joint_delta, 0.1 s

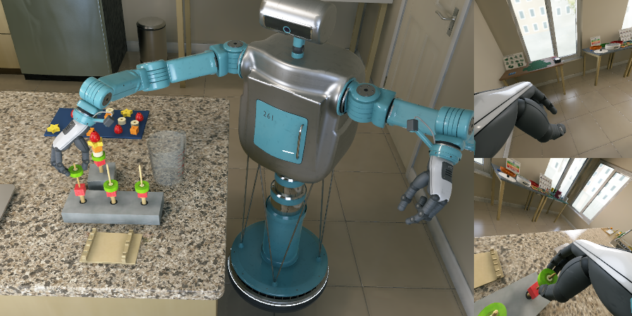R joints 95 29 -63 51 53 -74 45, 722 -312 167, 7 15 -99, 91 -42 0, 32, tips 15 21 124, 21 68 126, 4 68 125. L joints 84 95 -44 104 84 -78 63, 456 509 291, 34 -37 -87, -73 -68 0, 14, tips 15 -27 124, 15 -67 125, 7 -44 74. Torso joints 299. Base. Camera 1266 604 991, -65 -44 -62, -59 81 4

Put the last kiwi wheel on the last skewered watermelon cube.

R458512493522490534521485t501507498i500496499m500497499 L500501500500500501500501t500500500i500501500m500500500 B500500500
